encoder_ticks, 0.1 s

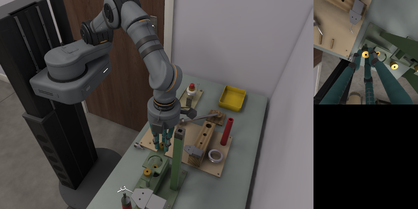R joints -66 99 48 79 -17 62 67, 493 -100 143, -1 0 -100, 90 -44 -1, 23. Torso joints 800. Base. Camera 654 -574 805, -26 68 -68, 93 36 0
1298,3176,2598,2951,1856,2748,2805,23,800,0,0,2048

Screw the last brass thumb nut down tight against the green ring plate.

1283,3188,2609,2931,1850,2756,3086,15,800,0,0,2048
